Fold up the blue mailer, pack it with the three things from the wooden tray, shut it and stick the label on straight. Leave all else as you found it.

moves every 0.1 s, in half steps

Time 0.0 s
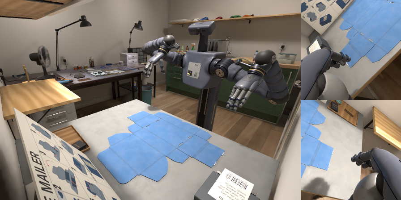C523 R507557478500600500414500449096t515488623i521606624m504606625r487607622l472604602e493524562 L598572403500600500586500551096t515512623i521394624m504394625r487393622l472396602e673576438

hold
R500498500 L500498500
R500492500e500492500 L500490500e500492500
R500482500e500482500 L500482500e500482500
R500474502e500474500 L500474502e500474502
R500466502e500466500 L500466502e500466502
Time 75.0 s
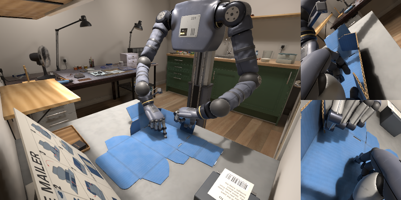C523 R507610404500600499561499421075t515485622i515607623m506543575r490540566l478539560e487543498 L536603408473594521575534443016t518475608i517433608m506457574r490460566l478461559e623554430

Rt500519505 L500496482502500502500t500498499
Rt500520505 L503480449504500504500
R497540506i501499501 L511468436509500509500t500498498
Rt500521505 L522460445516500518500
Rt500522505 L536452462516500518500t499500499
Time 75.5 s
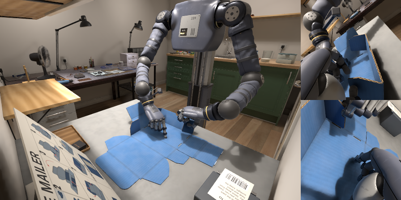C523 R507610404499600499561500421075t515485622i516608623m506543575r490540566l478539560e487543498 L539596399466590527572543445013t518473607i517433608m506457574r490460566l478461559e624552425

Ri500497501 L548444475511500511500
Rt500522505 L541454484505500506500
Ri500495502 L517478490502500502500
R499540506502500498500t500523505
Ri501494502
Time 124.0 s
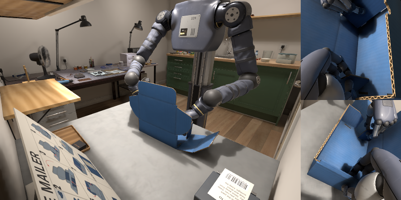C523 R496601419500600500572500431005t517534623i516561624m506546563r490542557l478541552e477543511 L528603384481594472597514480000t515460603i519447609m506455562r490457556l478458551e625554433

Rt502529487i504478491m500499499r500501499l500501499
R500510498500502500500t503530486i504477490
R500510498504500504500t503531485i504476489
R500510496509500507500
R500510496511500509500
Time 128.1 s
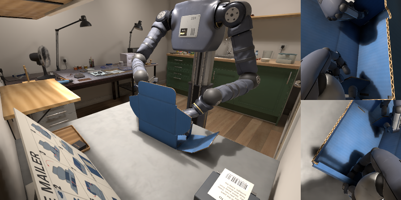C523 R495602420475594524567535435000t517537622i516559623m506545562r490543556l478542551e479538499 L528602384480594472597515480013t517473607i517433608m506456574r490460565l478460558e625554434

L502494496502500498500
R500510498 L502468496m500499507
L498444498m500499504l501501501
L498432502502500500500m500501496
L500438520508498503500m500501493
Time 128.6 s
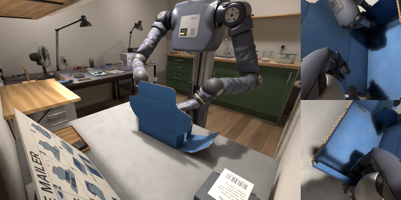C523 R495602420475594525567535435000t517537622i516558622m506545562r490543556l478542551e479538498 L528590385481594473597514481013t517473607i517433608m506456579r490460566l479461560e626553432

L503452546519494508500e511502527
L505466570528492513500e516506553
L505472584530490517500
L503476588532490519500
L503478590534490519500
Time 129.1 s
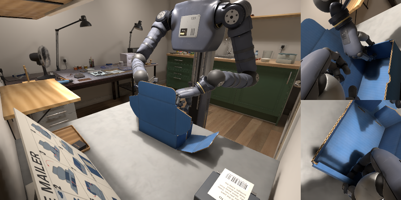C523 R495602420475594525567535435000t517537622i516558622m506545562r490543556l478542551e479538498 L529581407468595495595532495013t517473607i517433608m506456575r490460566l479461560e631554445

L503484566526492513500
Rt501528486i503480492 L501494528
hold
L500502496
hold
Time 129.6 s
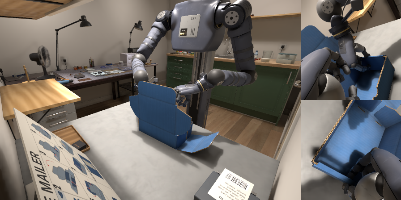C523 R495602420475594525567535435000t517537622i516558623m506545562r490543556l478542551e479538498 L529579413464593502593536500013t517473607i517433608m506456575r490460566l479461560e633553453

Lt505498501i500496502m500500501
Lt527484502i499477509m499500516r500502506l500500502
Lt544466494i502448505m498469546r498490535l499499518
Lt542450480i504435488m498416541r494447553l492475541
Lt519445469i509455484m499397508r493403527l481431532
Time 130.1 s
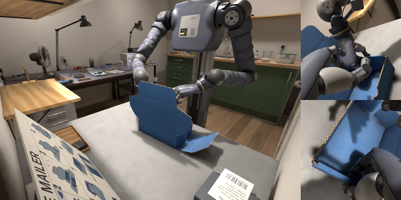C523 R495602420475594525567535435000t517537622i516558623m506545562r490543556l478542551e479538498 L529579413464593502593536500032t568432597i519370608m504399627r485430618l476449594e633553452

Lt494454471i508481488m500429483r495409493l481420503
Lt488474483i506492492r500458485l488453490
Lt493492495i501500500m500493493r500490492
Lt497508507i493523518m500521513r500510507l499500500
Lt493523513i490557529m500569517r502547515l502519510
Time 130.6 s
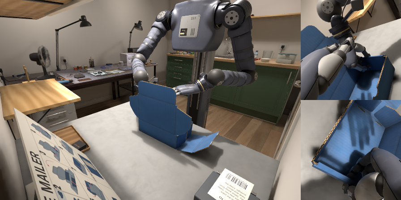C523 R495602420475594525567535435000t517537622i516558623m506545562r490543556l478542551e479538498 L529579413464593502593536500018t558402579i521373613m504365617r483370610l459386593e634553452

Lt483536512i493580520m501597484r505587493l512560504
Lt471543501i498563506m502575456r506580456l517571477
Lt473536496i500533498r506543449l513550457
Lt482520494i501511498l508516466
Lt492508497i500503499m501502493l503502489
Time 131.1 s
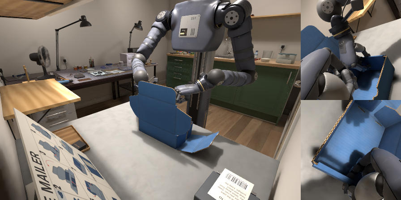C523 R495602420475594525567535435000t517537622i516558623m506545562r490543556l478542551e479538498 L529579413464593502593536500000t524452582i517447626m506456579r490460568l477462562e634553452

Lt498503499m500500495r500500497l501499496
L479506512501502506500t498502499i500504499m500500496
L449514531502506518500t498502499e478508518
L430518545501508526500l500500499e473510513
L427518548499510528500i500501500e485508488
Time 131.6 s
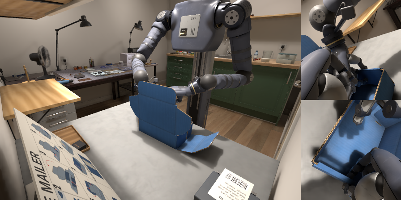C523 R495602420475594525567535435000t517537622i516558623m506545562r490543556l478542551e479538498 L517581421452588504587548495000t522456581i517451625m506457574r490460566l478461560e630554454

L431526547500508522500e480508484
L436538545501504512500e469510495
L455540535501502506500e480506486
L480534516e498500476
L496524500
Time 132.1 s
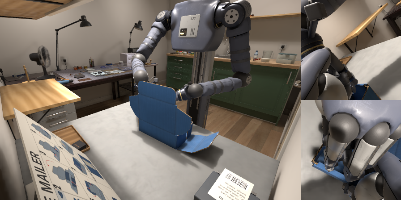C523 R495602420475594525567535435000t517537622i516558623m506545562r490543556l478542551e479538498 L506590429445583506583556493000t522456581i517453624m506457574r490460566l478461560e625556450

hold
hold
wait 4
L500500498
hold
hold
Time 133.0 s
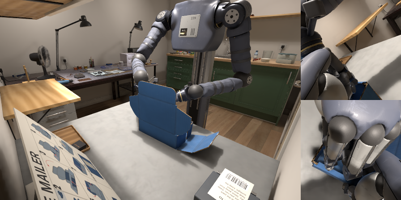C523 R495602420475594525567535435000t517537622i516558623m506545562r490543556l478542551e479538498 L506590429445583506583556493000t522456581i517453624m506457574r490460566l478461560e625556449

L500502498
Rt500521491i502488496r499500499 L500506498
Rt499515494i501494498 L500510498
Rt499511496i501498500 L500512498
Rt498508497i500500501 L500516500
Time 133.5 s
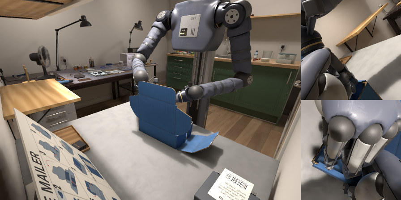C523 R495602420474593525567536435000t516537622i517559623m506545562r489543556l478542551e479538498 L506591429444583506582556493000t522456581i517453624m506457574r490460566l478461560e626556449

Rt499506498i500501501 L498520498
Rt500504499i500501500 L498524498i500499500
Rt500505499i500499499 L498528498
Rt501507499i500498500 L498532498i500498501
Rt501507499 L498536498
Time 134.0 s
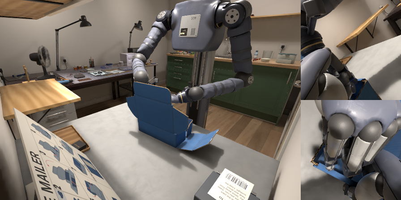C523 R495603420474593525567536435002t515536623i516560624m506545562r489543556l478542551e479538498 L506592429443582506581558493000t522456581i517450625m506457574r490460566l478461560e626555448

Rt501505499i500499500 L498538496
Li500502500
Rm500500501 L495536494
Rt502505499r500500501 L493536495i500505498
Li500504499
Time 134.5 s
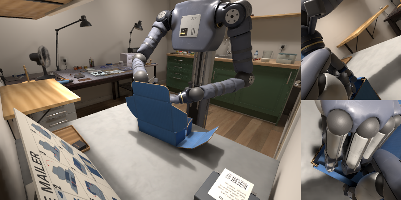C523 R495603420474593525567536435003t515535623i516561624m506545563r489543556l478542551e479538499 L507592430442581506581558493000t522456581i516446626m506457574r490460566l478461560e627555447

Rt503510497i500497499m500500501r500499501l501499501 L493532495i500506498
Rt504521492i502486495m500500502r500499501l501499502 L493514493
Rt505531485i504475489l501499501 L493494493i501506498
Rt505531484i505474488m500500501 L494488497i501506498
Rt505532483m500499500r500501499l500501499 L496488500i501507498
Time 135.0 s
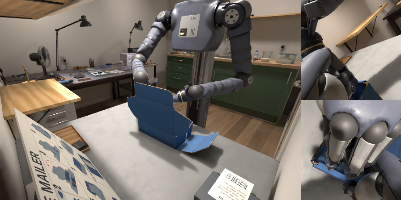C523 R495603419474593525567536435000t516538623i516557623m506545563r490542558l478541552e479539498 L506590429444583506583556493000t522456581i517453624m506457574r490460566l478461560e626556448

L498488502i500503499
Rm500500499 L498490502i500498501
Rr500500499
R500502500500500500500t505531484
L500500500
Rt505532482
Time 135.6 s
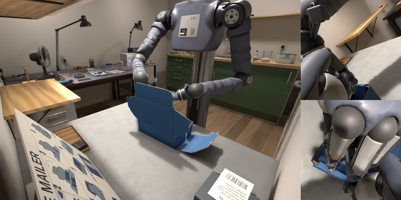C523 R495603420475594525567535435000t516538623i516557623m506546563r490543556l478542551e479538498 L506589429445583506583556493000t522456581i518452625m506457574r490460566l478461560e626556449

hold
hold
Rt505531484i504477489
L500500502
hold
Rt505532483i503477489
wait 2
R500502500504500504500 L498500502497492490500
R500502500507502505500 L494500505494482481500e478506557
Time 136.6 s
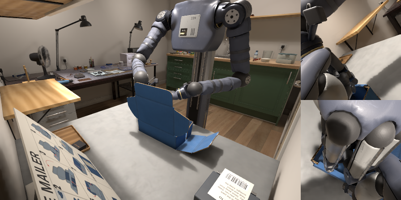C523 R495603419474593526567537436000t516538622i516557623m506546562r490543556l478542551e479538498 L505589430448586503586552495000t521456581i518452625m506457574r490460566l478461560e625556452

R500502500507502507500 L494498505492480479500e472506561
R500504500507500507500 L494500503492482481500e471504553
L498504500495486486500e481502534
R500502498505502506500 L500508500497494492500
L500510498e501500492
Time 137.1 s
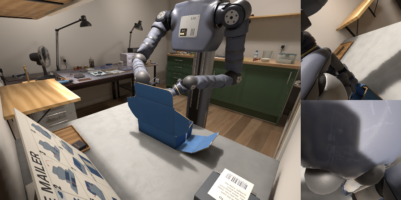C523 R495603419472591529565540436000t516538622i516558624m506545562r490543556l478542551e480538496 L505590430460591493591540504000t521456581i518452625m506457574r490460566l478461560e619557463

L500512498e506500481
R500504500 L500514498e508500481
L500512500e506500483
Le505500489
hold
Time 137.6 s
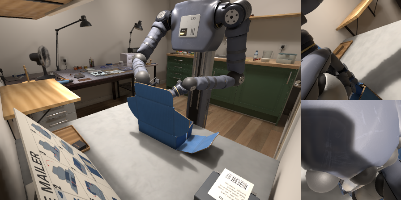C523 R495603419472592528565540436000t516538622i516558624m506545562r490543556l478542551e480538496 L505591430460591493591541504000t521456581i517452625m506457574r490460566l478461560e621557459

Li499501500
Rt507531484
Rt507528486i504479491l500500499 L502510500
Rt505522490i502485495 L502512498e503500492
Rt505518493i501490497 L502514498i500502499e507500485
Rt505515494i501493498 L502518498e506500481
Rt505512496i501495499 L502520498i500503499e506500481
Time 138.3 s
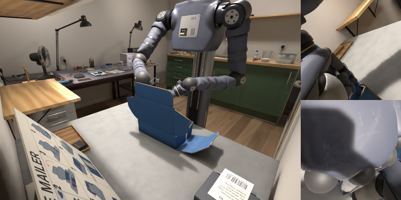C523 R495603419471591529565541436000t516538622i516559624m506545562r490543556l478542550e480538496 L505591430459591493591542504000t521456581i517451625m506457574r490460566l478461560e622557456

Rt504511497i500496499 L502522498e506500481
Rt503509497i500496499 L502526498i500504499e504500481
Rt503508497i500497499 L502528498i500503499e504498483
Rt503507498 L504530498i500502499e504498483
Ri500497500 L504530496e505500487
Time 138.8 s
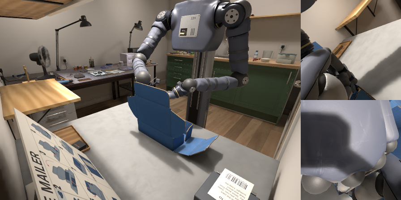C523 R495603419471591529565542436000t517538623i516561624m506545562r490543556l478542550e480537495 L505595430460591493591540503000t521456581i517454624m506457574r490460566l478461560e623557452

L503520494e501500492
Rt500506498 L500504498500498500500i500501500e500500498
Le502500500
hold
Rt500505499 Li499499500
Rt500508497i501492497m500500501l501500501 L500498500t499499500i499498501
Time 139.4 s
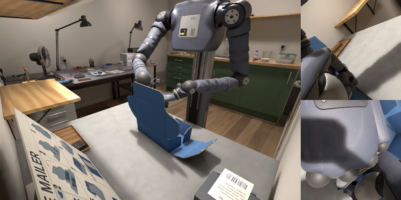C523 R495603419470591530565542436000t518538623i515562625m506545562r490543556l478542550e480538495 L505596430460591493591540504000t521456580i517454624m506457574r490460566l478461560e623557451

Rt501519492i503481493m500499502r500500501l501499502 L502482502i500499500
Rt503530484i506470485 L502466504i499499500
Rt503530484i506470485l501500500 L504466504i500499500
Rt503530484i506470485m500501500r500500499l500501499 L506476501t501500500
Rm500501499 L508484499
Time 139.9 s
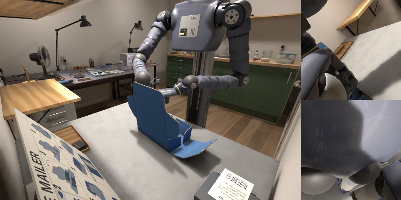C523 R495603419471591529565541436000t518540622i516560624m506545564r490543557l478542551e480538496 L506589430460591493591540504000t521455580i517452624m506457574r490460566l478461560e624556453

L510484499
L508484499
L506484499
L504490500
hold
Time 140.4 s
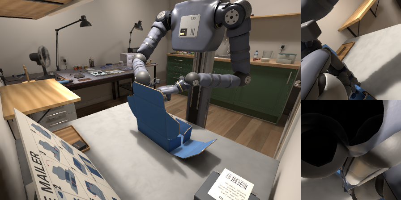C523 R495603419471591529565541436000t518540622i516560624m506545563r490543556l478542551e480538496 L508586430460591493591540504000t521455580i517452624m506457574r490460566l478461560e626556453

hold
hold
L499506494500504500500
L499512488502508500500
Rt501529484i506469485r500501499 L496516484504510500500
L498516484502508500500
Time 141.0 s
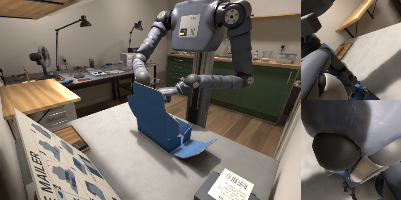C523 R495603419471591529565541436000t518540622i516560624m506545563r490543556l478542551e480538496 L508588429460592496592540500000t521455580i517452624m506457574r490460566l478461560e626556446

R498504500 L499514490
L500514496502502500500
R500506502 L500512500
L500514498
R498508500 L500514500
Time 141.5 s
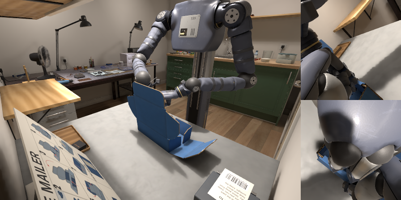C523 R495603419471591529565541436000t517540622i516560624m506545563r490543556l478542551e480538496 L508591427459591498591541499000t521455580i517453624m506457574r490460566l478461560e627555442

L500518500i499496502
R498510502 L500524500
L500528500500500498500i499497501
L500530500i500499500
R498510500
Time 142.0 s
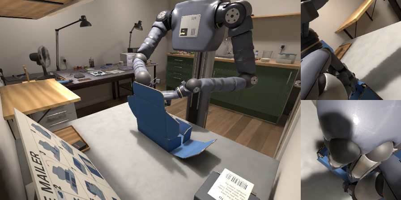C523 R495603419471591528565541436000t517540622i516560624m506545563r490543556l478542551e480538496 L508591427457590497590543499000t521455580i517453624m506457574r490460566l478461560e627555441

Li500498501
Li499496501
Li500498501
L498532500i500499500
L498534498
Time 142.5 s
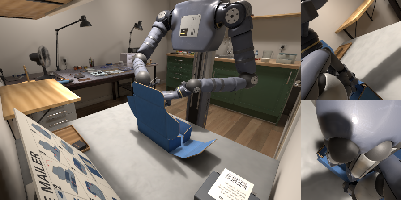C523 R495603419471591528565541436000t517540622i516560624m506545563r490543556l478542551e480538496 L508591427457590497590543499000t521456580i517453624m506457574r490460566l478461560e627555441

L498540500
L500544500i500501500
L500548500i500499501
L500552500i500501500
R498510500 Li499497501
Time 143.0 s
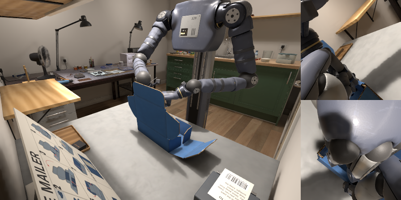C523 R495603419471591528564541435000t517540622i516560624m506545563r490543556l478542551e480538496 L507591427456590497590544499000t521456580i518454624m506457574r490460566l478461560e627555441

L500550500
hold
Li499496501
Rt501526487i506471486
Rt499520491i504478490 L500550500
Rt498516494i503482493 Li500497501
Rt499513496i503485495 L502548500
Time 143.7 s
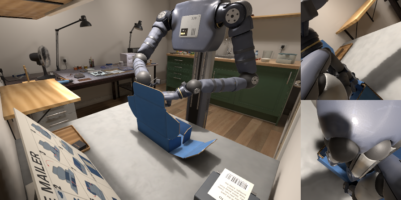C523 R495603419470591529564541435000t516539622i516560624m506545563r490543556l478542551e480538496 L508591427456590497590544499000t521456580i517453624m506457574r490460566l478461560e627555441

Rt498510497i502487496
Rt499509497i502489497 L502548502i499497501
Rt499508497i502491497 L504548502
Li499497501
Rt499507498i501492498
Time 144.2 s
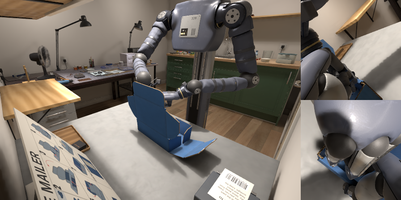C523 R495603419470591529564542436000t515538623i516561624m506545563r490543556l478542551e481538495 L509592427456590497590544499000t521456580i517450625m506457574r490460566l478461560e628554441

Ri501493498
Rt499506498 Li500498500
L500544500
Ri501493498 L502522500e495502511
L506500497e499502512
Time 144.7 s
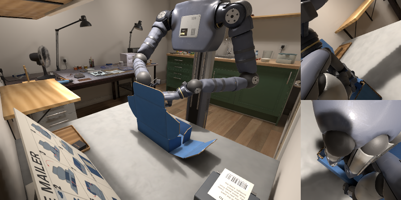C523 R495604419470591529564542436000t515537623i516560624m506545563r490543556l478542551e481538495 L509592427458591497591542499000t521455580i517448626m506457574r490460566l478461560e629554441

L516480484501498492500e510496501
Ri501495499 L533464466503496494500i500501500e525486487
L551462444504492496500e539478474
L557470430506488495500i499500500e545472467
L548480419505484493500i500501500
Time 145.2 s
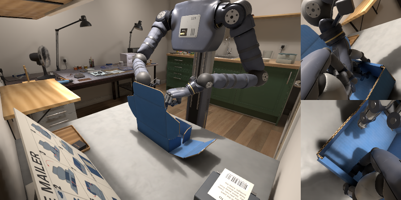C523 R495604419470591529564542436001t515537623i516560624m506545563r490543556l478542551e481538495 L521583414463593498592538507000t521455580i517451625m506457574r490460566l478461560e636550437

L533490410503480492500
L524498405501478492500
L522500401501476492500
Rt501507498 L518502400501476492500
L516504404501476494500
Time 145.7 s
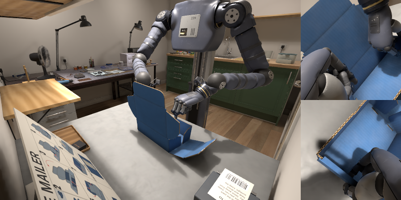C523 R495604419470591529564542436001t515537623i516560624m506545563r490543556l478542551e481538495 L528583388470595493591531527000t521455580i517452625m506457574r490460566l478461560e637548430

L504510419500484496500
L491516435500492496500e469508477
L480522446500496498500e465508475
L477522456
L485514473
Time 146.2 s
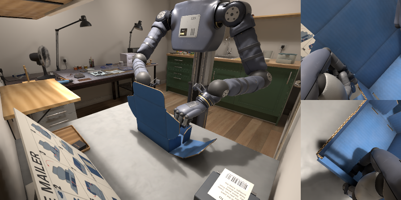C523 R495604419470591529565542436001t516537623i516560624m506545563r490543556l478542551e481538495 L525587373473596491590529533000t521455580i517452625m506457574r490460566l478461560e629549423

hold
hold
hold
L500506498
L499514494500498500500
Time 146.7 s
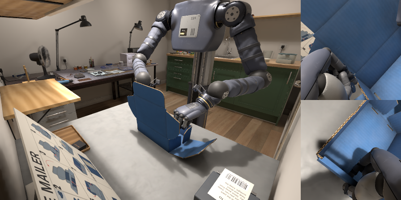C523 R495604419470591529565542436001t516537623i516560624m506545563r490543556l478542551e481538495 L525588372473596491590529533000t521455580i517452625m506457574r490460566l478461560e629549422

L499516494
L499516494
L500518496
L500520500
L502516502
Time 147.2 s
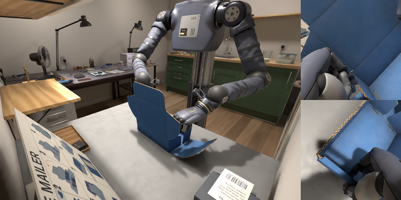C523 R495604419470591529565542436000t515537623i516560624m506545563r490543556l478542551e481538495 L524592371472595490589530533000t521455580i517453624m506457574r490460566l478461560e628549422

L504516504
L504518504500500498500
L504520504
L504522502
Rt502507498 L504524502i500499500
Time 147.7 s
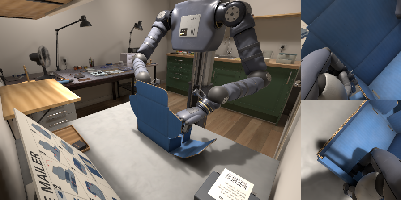C523 R495604419470591529564542436000t515537623i516560624m506545563r490543556l478542551e481538495 L525592371471595490589531533000t521455580i517454624m506457574r490460566l478461560e629549423

Li500499500
Li500498501
Li499496501
Li499497501
hold
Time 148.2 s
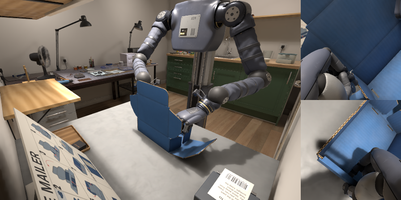C523 R495604419470591529565542436000t516537623i516560624m506545563r490543556l478542551e481538495 L525593372471595490589531533000t521456580i518455623m506457574r490460566l478461560e629549423

L498518496
L495514494
hold
Li499493502
L500516498
Li499492503
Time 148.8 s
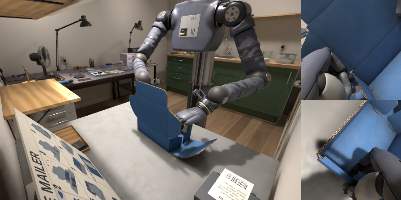C523 R495604419470591529565542436000t516537623i516560624m506545563r490543556l478542551e481538495 L525592371472595490589530533000t521456580i518456623m506457574r490460566l478461560e628549422

Rt502510497i501492498r500500501 Li498491503
Rt504521492i503482493m500500502r500499501l501499501 Li499494502
Rt505530485i505473487m500500501 Li498492502
Ri505472487
Rm500500499l500501500 Li498491503
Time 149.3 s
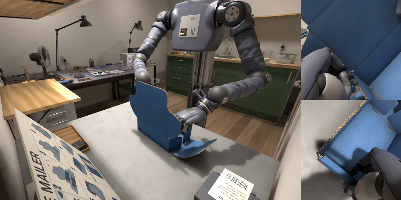C523 R495604419471591529565541436000t517539622i516560624m506545564r490542557l478541552e481538495 L525592371471595490589530533000t522455580i518454623m506457574r490460566l478461560e628549422

Rr500501499l500501499 Li498489504
hold
Li498491503
hold
hold
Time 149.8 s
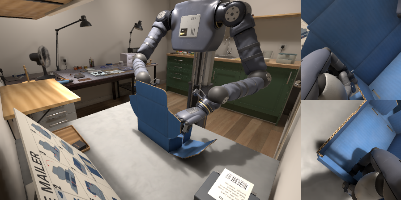C523 R495604420471591529565541436000t517540622i517560624m507545563r490543556l478542551e481538496 L525592371471595490589530533000t522455580i517451625m506457574r490460566l478461560e628549422

L503490508i499494502
L508464523i499493502
L516454555i500501500
L521468590500502500500i501505499
L515482609497504508500i501506498
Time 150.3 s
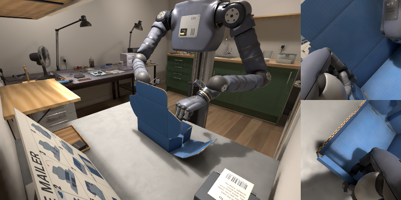C523 R495604419471591529565541436000t518539622i517560624m507545563r490543556l478542551e480538496 L528584386471595490590530532000t522455580i517449625m506457574r490460566l478461560e634550430

L506494612496506519500
L498502613493510527500
L494508613491512531500
L492510613491514533500i500498501
L489514608493512531500
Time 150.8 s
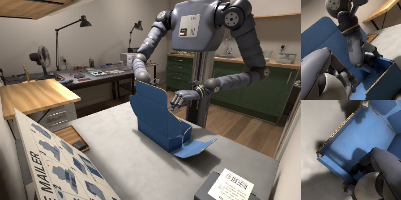C523 R495604419471591529565541436000t518539622i517560624m507545563r490543556l478542551e480538496 L526585416447584487581555521000t521456580i518453624m506457574r490460566l478461560e645547449

L483528586496508521500
L476542563497506512500
Rt502528486 L470550543
L471552533
L480534520
